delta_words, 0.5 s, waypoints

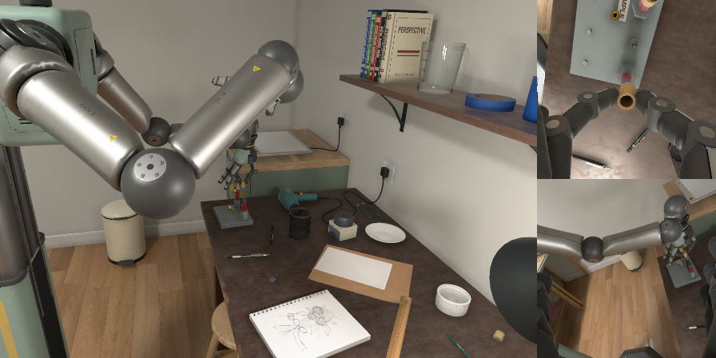R -50 166 945, -35 25 90, 89 38 24, 126, tips 0 -75 145, 23 74 147, 0 74 147, -23 74 147. L -83 582 1384, -9 99 13, 89 2 47, 11, tips 0 15 145, 23 -84 143, 0 -13 147, -23 -78 145. Base. Camera 1520, 1 38 92, 100 -3 0

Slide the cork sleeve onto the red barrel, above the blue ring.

R near 1 tipaway 0 L right 8 down 7 near 15 tipaway 0 close 11t500493497i500495497m500510496r500500500 B500500500
